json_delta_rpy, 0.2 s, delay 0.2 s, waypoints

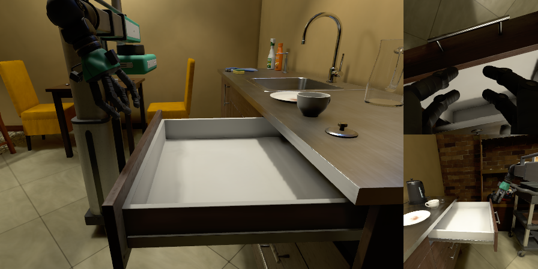R 205 -739 189, 43 0 -91, 22 97 10, 31, tips 18 -24 146, 18 24 146, -18 24 146, -18 -24 146. Camera 382 -1330 332, 3 94 -35, 100 -3 -1

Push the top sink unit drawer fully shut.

{"arm": {"position": {"x": -55.0, "y": 9.5, "z": 0.0}, "rotation": {"roll": -0.4, "pitch": 0.8, "yaw": 0.0}, "thumb": {"thumb_x": 0.0, "thumb_y": 0.2, "thumb_z": 0.0}, "index": {"index_x": 0.0, "index_y": 0.1, "index_z": -0.1}, "middle": {"middle_x": 0.0, "middle_y": 0.1, "middle_z": 0.1}, "ring": {"ring_x": 0.0, "ring_y": -0.1, "ring_z": 0.1}}}
